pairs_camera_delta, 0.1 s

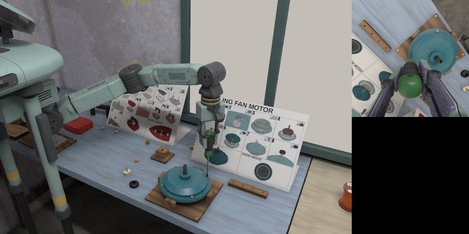R 117 82 1050, 2 88 47, -95 16 -26, 31. Base. Camera 1569, -2 -88 -47

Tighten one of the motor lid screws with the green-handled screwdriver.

position x=+0 y=+2 z=+0 rotation rx=+0.5 ry=+27.8 rz=+14.8 grip=-9 | base forward=+0 left=+0 turn_left=+0.0
